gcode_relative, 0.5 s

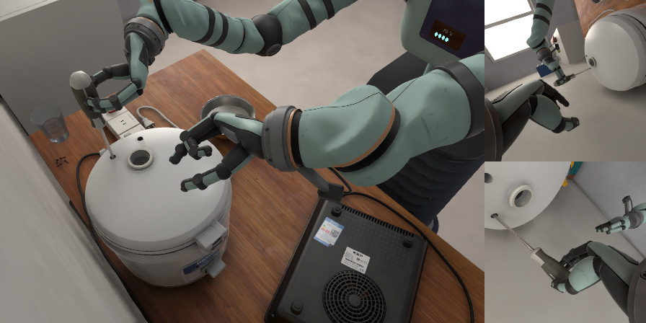R 741 -267 392, 99 -11 -8, 11 99 -2, 23, tips 12 20 105, 20 56 105, 5 56 105. L 723 -46 427, 85 -25 -47, 28 96 0, 15, tips 13 -20 104, 13 -59 105, 5 -37 62. Camera 834 185 778, -39 -45 -80, -76 65 1

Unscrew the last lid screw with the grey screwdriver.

T1 G91 G1 X-0.2 Y-2.3 Z0.3 A0.2 B0.3 C17.2 S8.5
T2 G91 G1 X-0.1 Y-0.4 Z0.0 A0.0 B0.0 C0.0 S15.1
